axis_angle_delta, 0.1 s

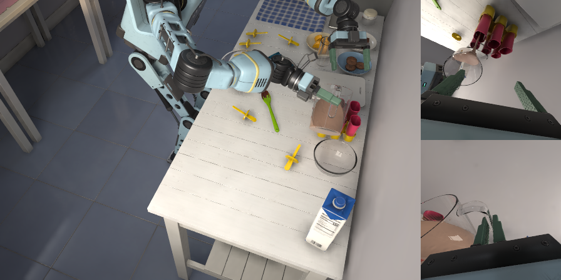R 690 -343 246, 96 -24 -12, -3 -56 83, 10. L 712 -120 210, 34 -78 -53, 89 45 -9, 110. Base. Camera 614 -1196 1057, -23 56 -79, 93 36 -1

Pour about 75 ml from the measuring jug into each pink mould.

right position: 0.0 0.1 0.2; rotation: -0.93 -0.38 0.03 0.4; gripper: 0.0
left position: 0.0 0.0 0.0
